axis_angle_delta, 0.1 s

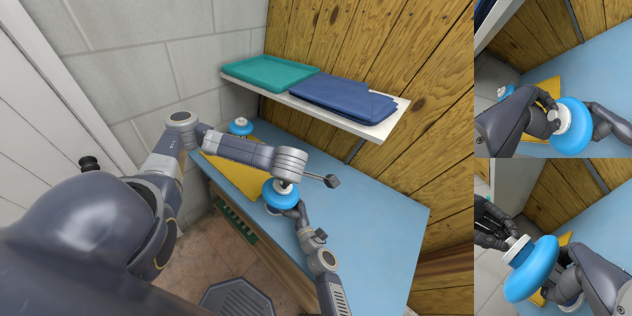R 467 72 71, 11 99 -10, 99 -11 1, 53, tips 15 12 124, 21 80 125, 4 80 125, -12 85 122, -28 79 109. L 465 71 186, 0 0 -100, -99 -14 0, 17, tips 15 -33 123, 22 -63 124, 4 -68 126, -13 -61 122, -27 -63 109. Base. Camera 102 43 648, 59 37 -72, 53 -85 0

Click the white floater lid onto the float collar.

right position: 0.0 0.0 0.0; rotation: 0.30 0.94 -0.15 0.2; gripper: 3.8; thumb: 0.1 3.6 -0.9; index: -0.1 -1.7 -0.3; middle: 0.0 -1.1 -0.2; ring: 0.0 -0.6 0.0; little: 0.0 -0.3 0.0
left position: 0.0 0.1 -0.6; rotation: -0.91 -0.31 0.27 0.1; gripper: 0.3; thumb: 0.2 -2.4 -1.0; index: -0.1 1.3 -0.5; middle: 0.1 1.5 -0.6; ring: 0.0 -0.1 0.0; little: 0.0 -0.1 0.0
base: 0.0 0.0 0.0
